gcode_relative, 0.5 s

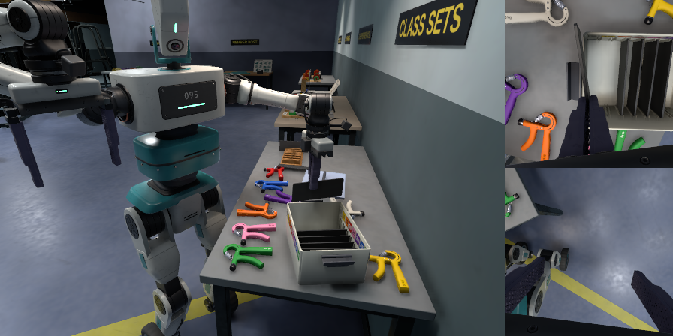R 291 -369 386, 0 0 -100, 0 -100 0, 128. L 467 216 192, -1 1 -100, 83 -56 -1, 3. Base. Camera 889 -494 606, -64 65 -40, 72 70 -1

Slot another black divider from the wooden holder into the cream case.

T2 G91 G1 X27.0 Y-34.2 Z2.6 A-0.1 B0.1 C-8.6 S0.0
